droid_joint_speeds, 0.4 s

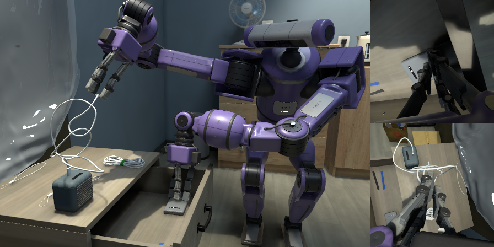R joints 146 117 -76 104 78 -90 38, 663 -533 803, 46 -33 -83, -39 -91 15, 6. L joints 115 -4 -73 76 -136 97 -3, 495 -352 430, 28 -5 -96, -94 21 -28, 5. Torso joints 11. Camera 1401 -111 894, -95 -23 -23, -23 97 0

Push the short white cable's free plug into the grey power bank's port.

[-0.13, -0.17, 0.04, 0.35, 0.11, 0.02, 1.07, 1.00, 0.00, 0.00, 0.00, 0.00, 0.00, 0.00, 0.00, 0.95, 0.000]
